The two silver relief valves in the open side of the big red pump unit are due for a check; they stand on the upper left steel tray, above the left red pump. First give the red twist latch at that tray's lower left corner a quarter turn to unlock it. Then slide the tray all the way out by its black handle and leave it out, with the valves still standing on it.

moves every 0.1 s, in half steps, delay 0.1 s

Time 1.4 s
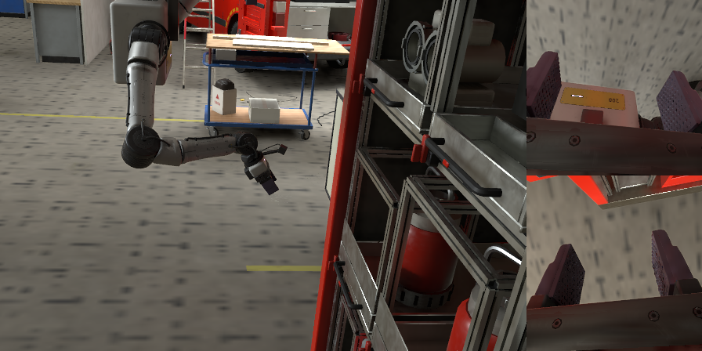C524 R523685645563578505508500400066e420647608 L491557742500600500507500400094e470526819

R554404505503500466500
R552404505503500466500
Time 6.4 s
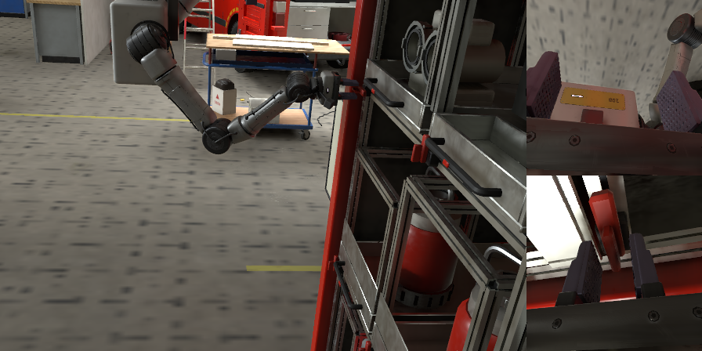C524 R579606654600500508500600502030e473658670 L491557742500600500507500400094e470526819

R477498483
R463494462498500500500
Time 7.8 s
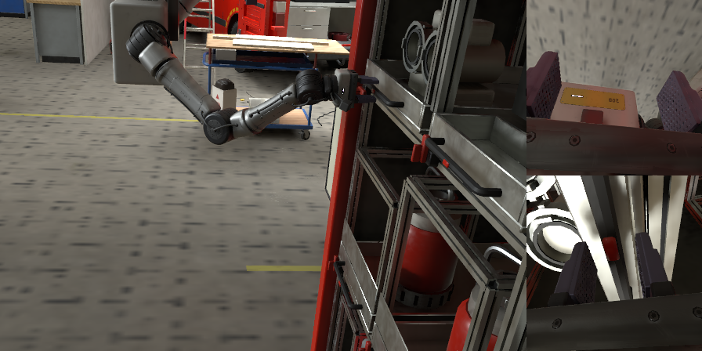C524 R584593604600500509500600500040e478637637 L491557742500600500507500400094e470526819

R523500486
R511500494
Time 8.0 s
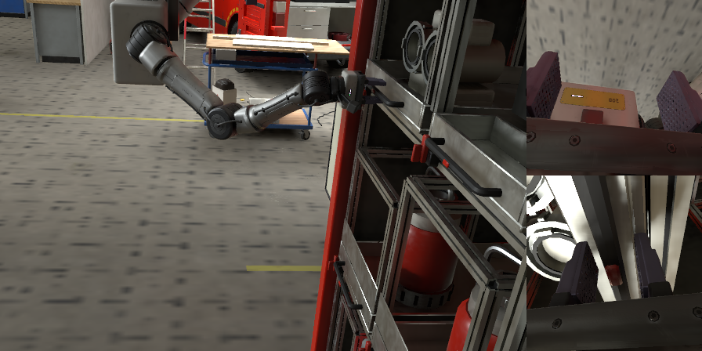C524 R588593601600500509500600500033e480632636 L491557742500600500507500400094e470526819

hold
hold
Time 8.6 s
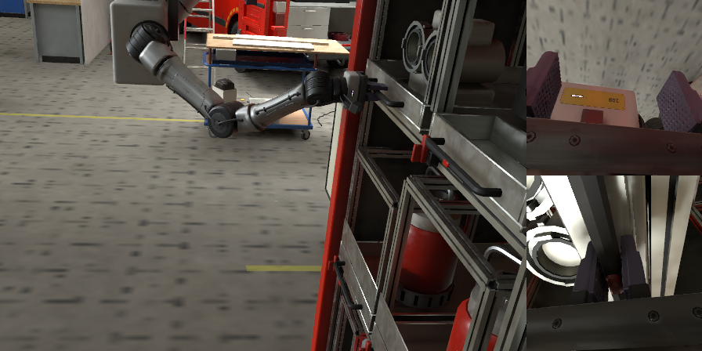C524 R588593601600500509500600500016e481631635 L491557742500600500507500400094e470526819

R480500500
R458500497
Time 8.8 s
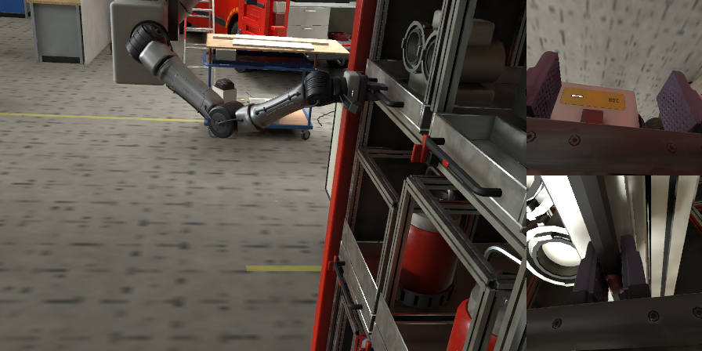C524 R588593601600500509500600500016e481632635 L492556742500600500507500400094e470526819

R433500497
R404500493
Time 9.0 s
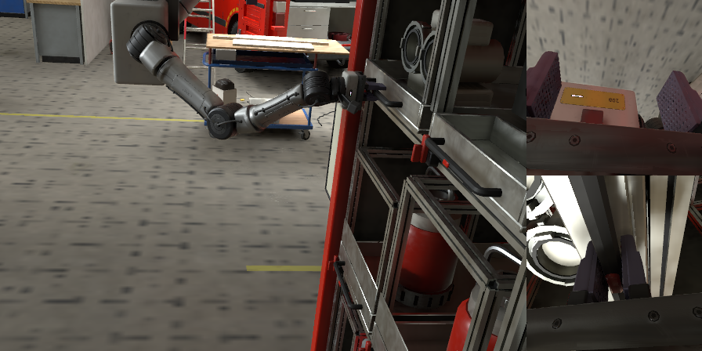C524 R586593601600500509500600500016e480633635 L492556742500600500507500400094e470526819

R386500489
R378500487
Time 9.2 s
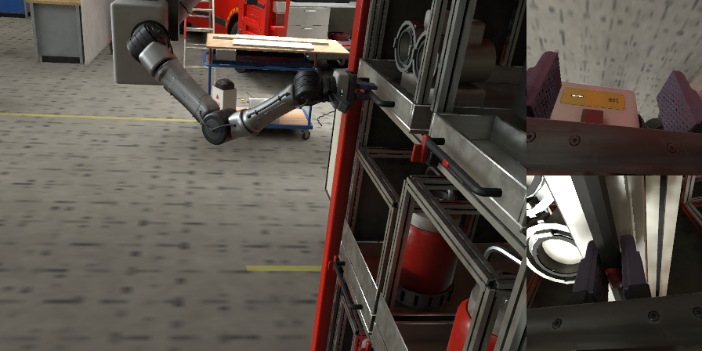C524 R575593600600500509500600500016e471641632 L492556742500600500507500400094e470526819

R380500486
R386500487
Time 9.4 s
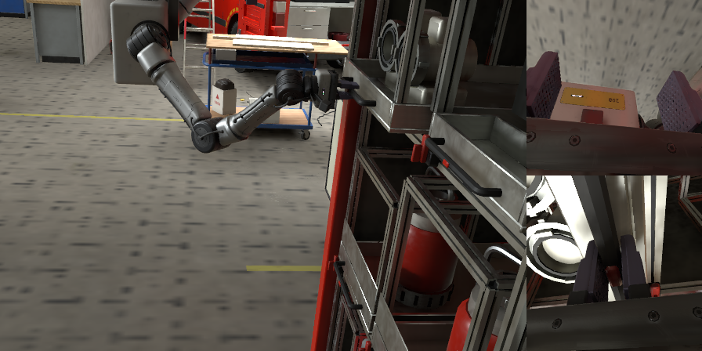C524 R566593600600500509500600500016e467645631 L492556742500600500507500400094e470526819

R389500485
R389500485
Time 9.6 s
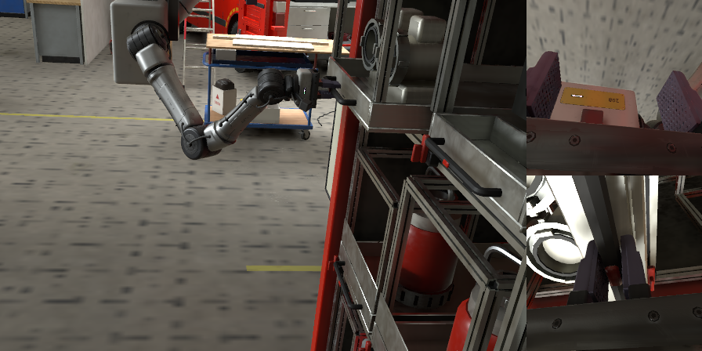C524 R553593599600500509500600500016e460650629 L492556742500600500507500400094e470526819

R387500485
R384500487
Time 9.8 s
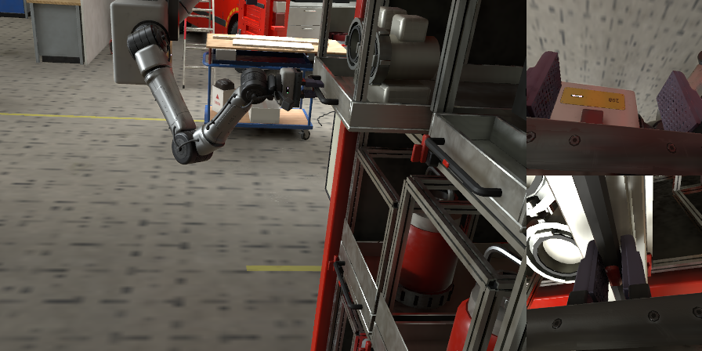C524 R539593597600500508500600500016e449655627 L492556742500600500507500400094e470526819

R384500487500500500500
R387500485
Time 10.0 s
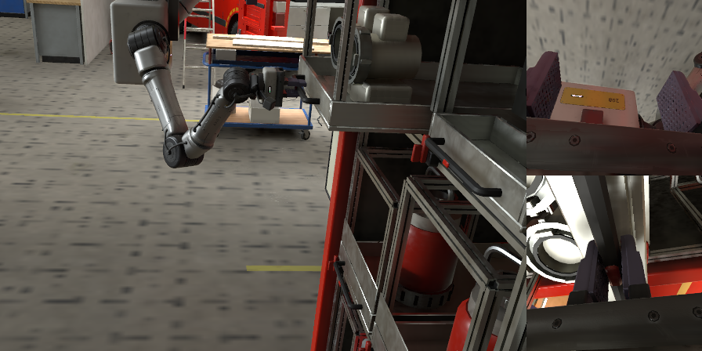C524 R527593596600500509500600500016e442658626 L492556742500600500507500400094e470526819

R387498485e447520499
R387498485
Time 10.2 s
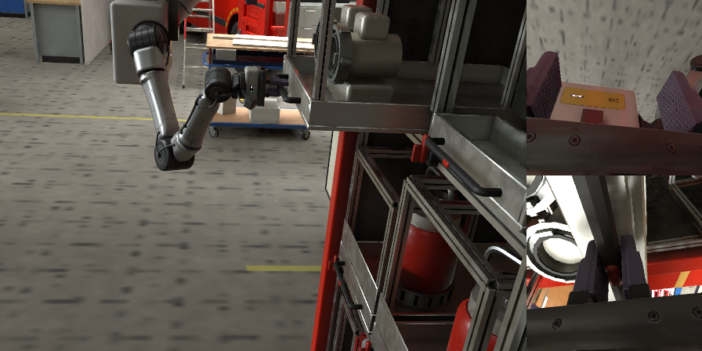C524 R516593595600500509500600500016e437660626 L491556742500600500507500400094e470526819

R385498485
R385498485
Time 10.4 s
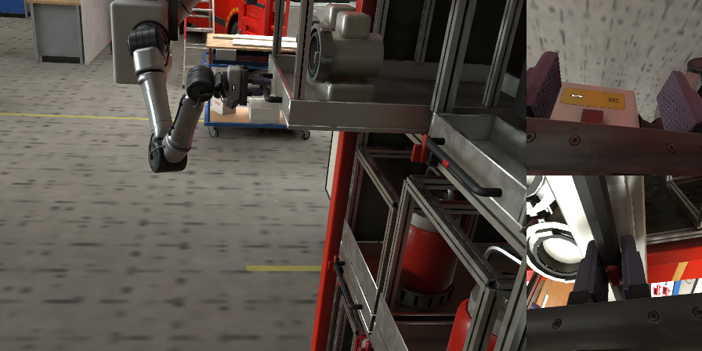C524 R504593595600500509500600500016e431662626 L492556742500600500507500400094e470526819

R385498485
R389498485
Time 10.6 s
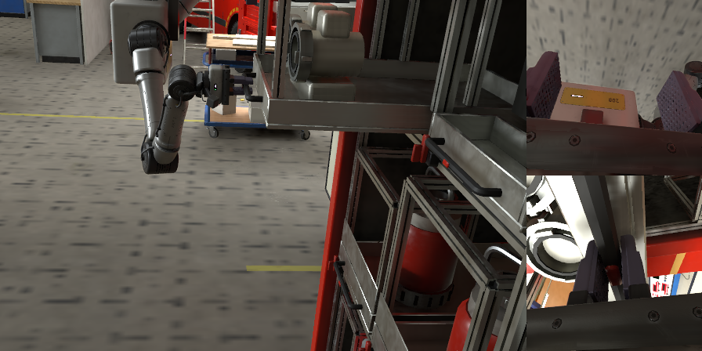C524 R492593594600500509500600500016e425663626 L491556742500600500507500400094e470526819

R391498486
R405498487
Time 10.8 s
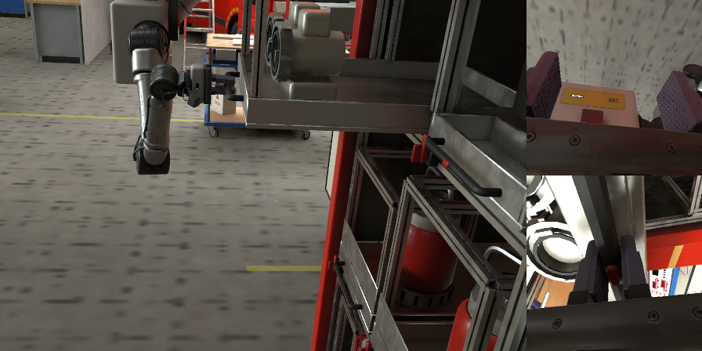C524 R481593593600500510500600500016e420664626 L491556742500600500507500400094e470526819

R419498488e476502499
R441498490e484502499
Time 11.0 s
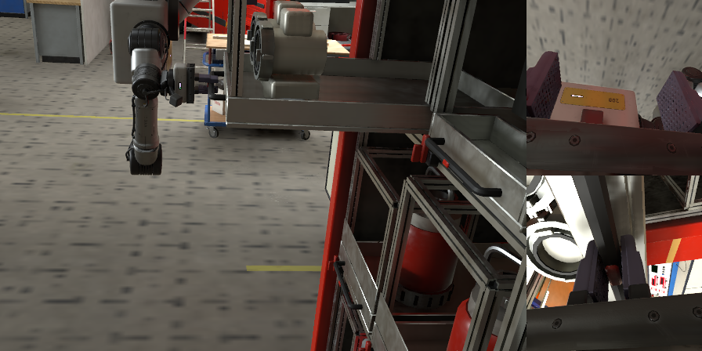C524 R471593592600500510500600500016e417664626 L491557742500600500507500400094e470526819

R455498491
R469498492
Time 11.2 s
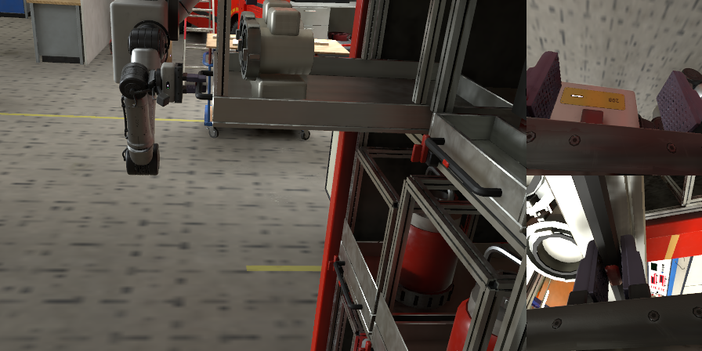C524 R466593591600500510500600500016e416664626 L491557742500600500507500400094e470526819

R475498491
R485498493
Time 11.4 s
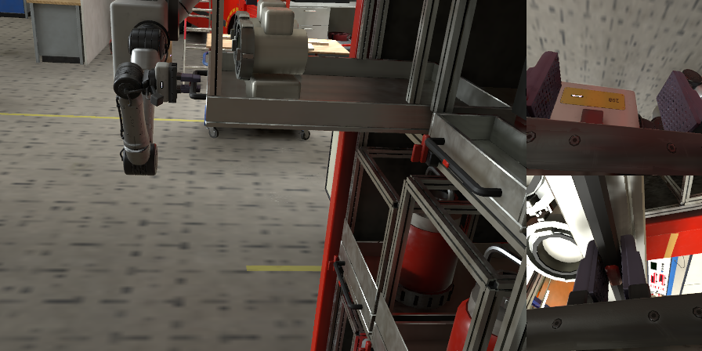C524 R463593591600500510500600500016e415664626 L491557742500600500507500400094e470526819

hold
hold
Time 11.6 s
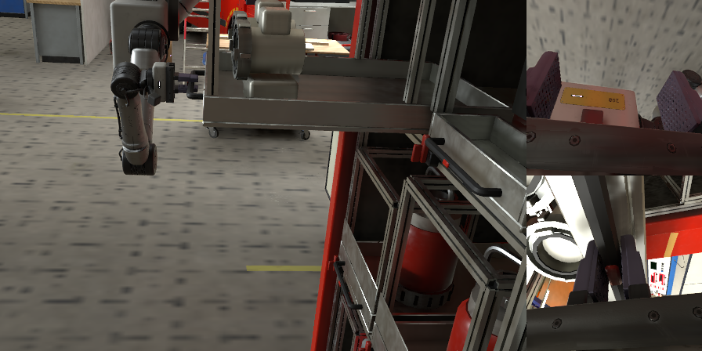C524 R462593591600500510500600500016e414664626 L491556742500600500507500400094e470526819

R493498494500502500510
R493498494500504500507
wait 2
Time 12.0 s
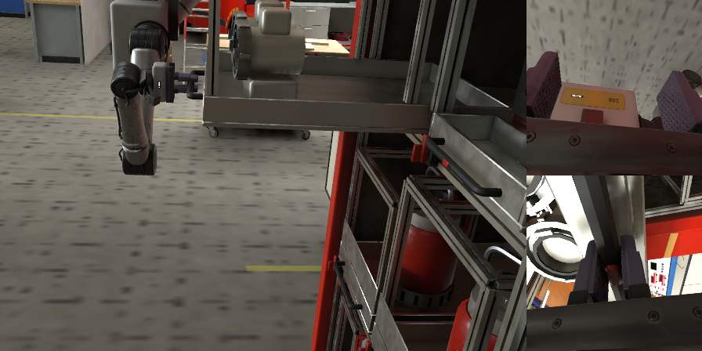C524 R462593591600500509500600500019e414664626 L491556742500600500507500400094e470526819

hold
R500502500500500500500
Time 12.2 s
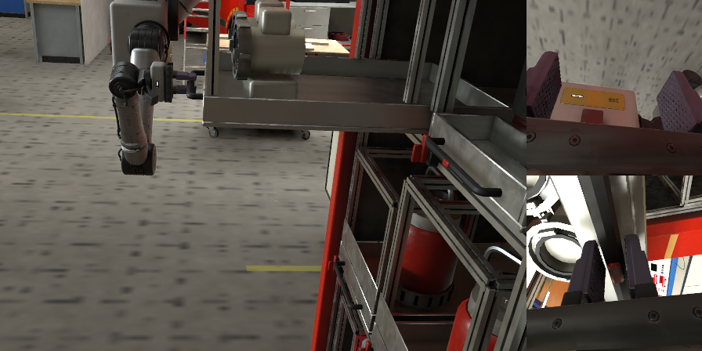C524 R461593590600500508500600500023e414664626 L491557742500600500507500400094e470526819

R496500499500500500540
R486500499500500500540
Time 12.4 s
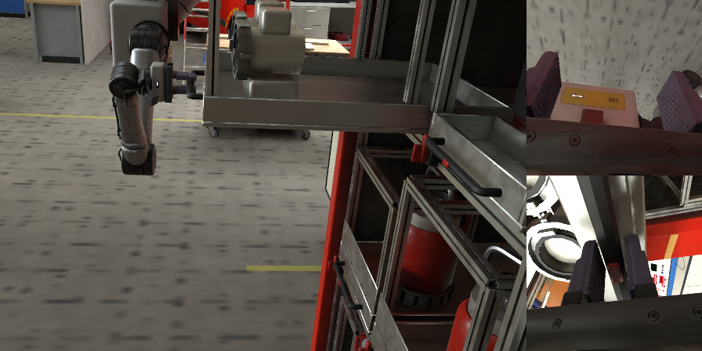C524 R461593590600500508500600500023e414664626 L491557742500600500507500400094e470526819

R466500497500500500540
R444500495500500500540
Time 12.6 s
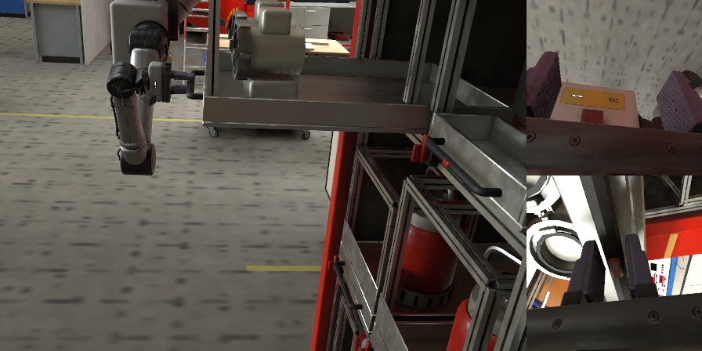C524 R458593590600500508500600500032e412664626 L491557742500600500507500400094e470526819

R434500493500500500540
R434500495500500500540
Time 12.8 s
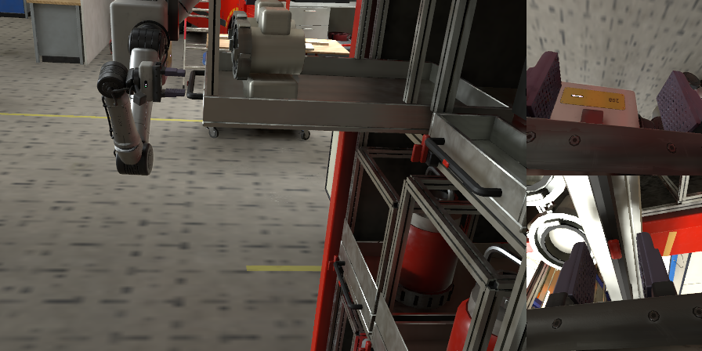C524 R450593589600500508500600500050e409664625 L491557742500600500507500400094e470526819

R446500495500500500540e459498500
R464500497500500500535e456498503
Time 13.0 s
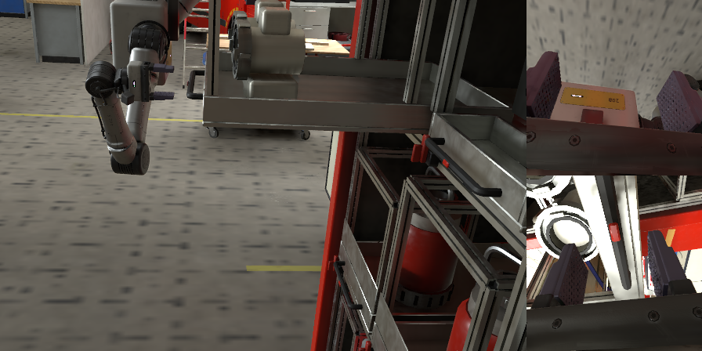C524 R445593589600500508500600500064e408664625 L491557742500600500507500400094e470526819

R482500498e469498504
R494500499
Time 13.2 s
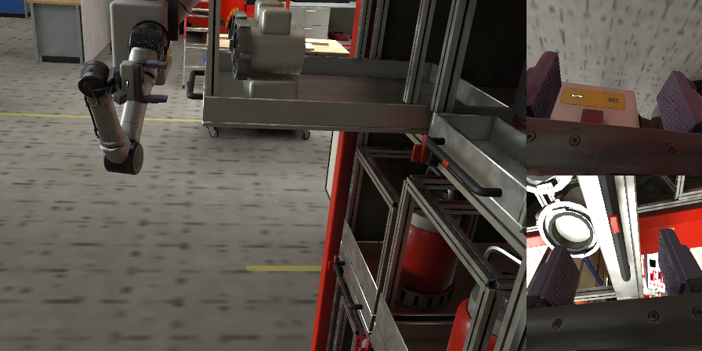C524 R442593589600500508500600500086e401663625 L491557742500600500507500400094e470526819

R498500500
hold
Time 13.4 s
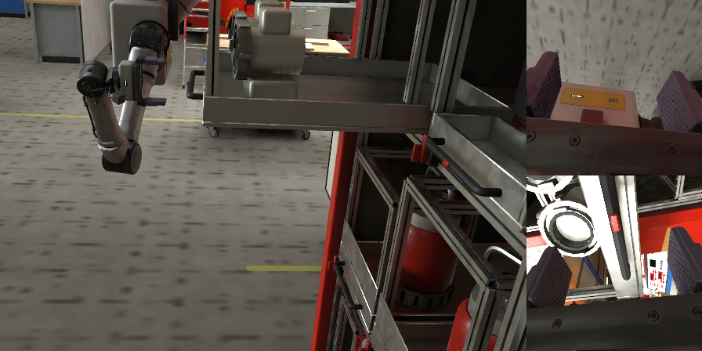C524 R441593589600500508500600500094e401663626 L491557742500600500507500400094e470526819

hold
hold
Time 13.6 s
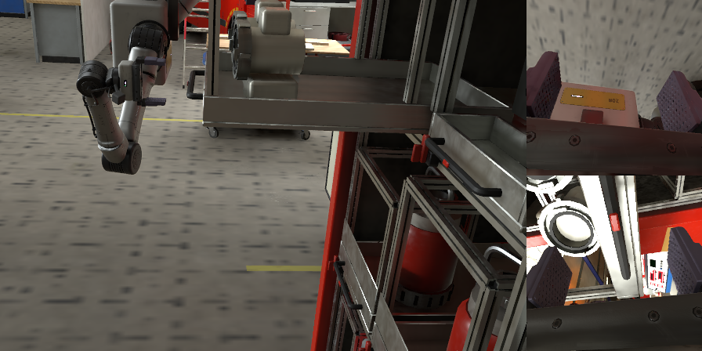C524 R441593589600500508500600500094e401663626 L491557742500600500507500400094e470526819

hold
hold
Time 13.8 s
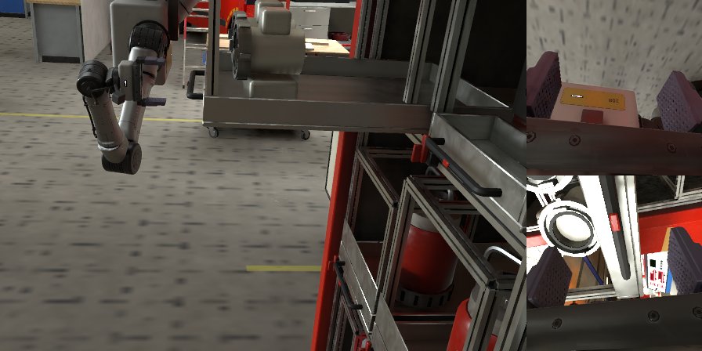C524 R441593589600500508500600500094e401663626 L491557742500600500507500400094e470526819

hold
hold
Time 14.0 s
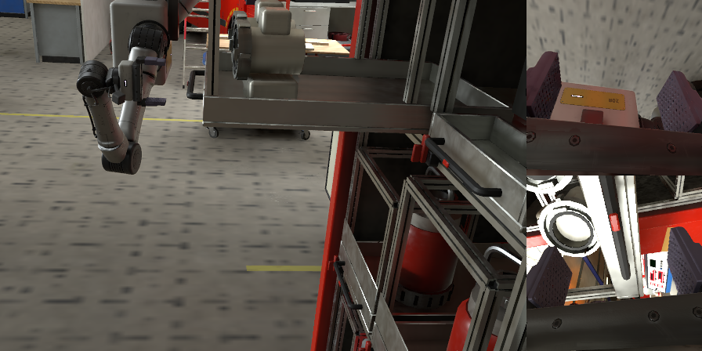C524 R441593589600500508500600500094e401663626 L491557742500600500507500400094e470526819

hold
hold
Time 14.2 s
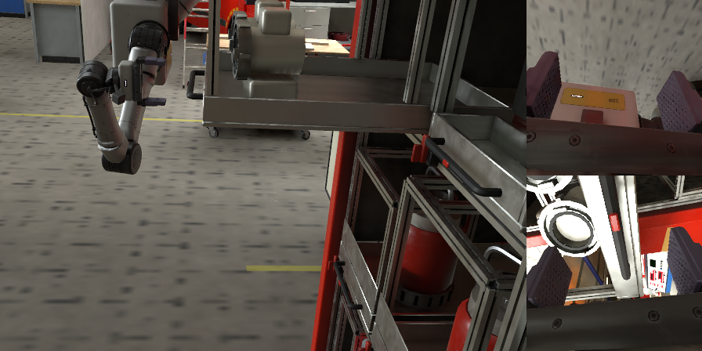C524 R441593589600500508500600500094e401663626 L491557742500600500507500400094e470526819

done
